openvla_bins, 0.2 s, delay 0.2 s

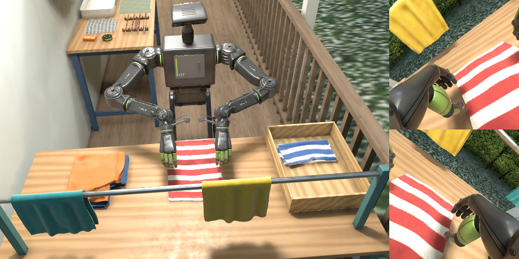R -97 151 1670, 11 84 54, 7 53 -84, 46, tips 15 16 124, 21 77 125, 4 77 125, -13 78 122, -27 80 110. L 111 140 1679, -4 84 55, -3 -55 84, 46, tips 15 -16 124, 21 -77 125, 4 -77 125, -12 -78 122, -27 -80 109. Base. Camera 2119, -3 -75 -66

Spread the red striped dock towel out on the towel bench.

130 133 126 127 122 126 121 128 128 128 128 128 128 128 128 128 128 128 128 128 128 128 127 133 126 129 134 130 121 128 128 128 128 128 128 128 128 128 128 128 128 128 128 128 128 128 128
